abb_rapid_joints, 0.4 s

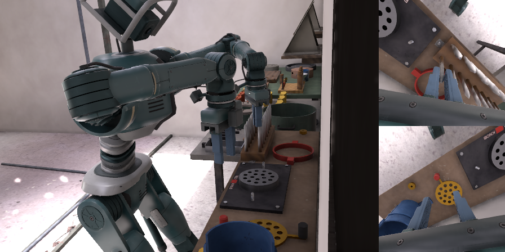R joints 121 58 -108 122 -73 89 -102, 374 -232 200, 1 0 -100, 30 95 0, 44. L joints 107 54 -104 122 -83 85 -85, 380 206 140, 1 1 -100, -49 87 0, 11. Torso joints 407. Base. Camera 585 -1039 540, -33 90 -30, 94 32 -8
T_ROB_R: MoveAbsJ [120.6,58.5,-108.2,121.5,-72.9,88.7,-102.4], vmax, fine, tool0;
T_ROB_R: g_MoveTo 43.8;
T_ROB_L: MoveAbsJ [106.6,54.5,-104.0,122.0,-82.6,84.9,-84.6], vmax, fine, tool0;
T_ROB_L: g_MoveTo 10.9;
Set_torso [406.5];
Set_base [0.0,0.0,0.0];

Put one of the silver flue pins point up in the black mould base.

T_ROB_L: MoveAbsJ [109.5,45.5,-101.0,115.8,-77.0,87.2,-82.0], vmax, fine, tool0;
T_ROB_L: g_MoveTo 0.0;
